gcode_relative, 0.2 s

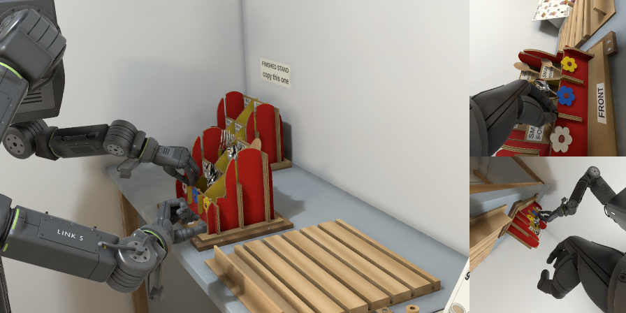R 316 -329 149, 99 13 0, -13 98 12, 6, tips 14 26 90, 15 53 92, 5 36 62, -9 34 55, -18 33 50. L 405 70 79, 51 21 -83, -72 64 -27, 1, tips 13 -32 105, 20 -45 105, 5 -47 105, -8 -34 56, -18 -33 50. Base. Camera 20 -1359 612, 32 90 -31, 93 -35 -6

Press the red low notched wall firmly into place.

T1 G91 G1 X0.0 Y0.0 Z0.0 A0.0 B0.0 C0.0 S6.4
T2 G91 G1 X0.0 Y0.0 Z0.0 A0.0 B0.0 C0.0 S3.9
T2 M100 (index) 0.7 -1.1 -0.3
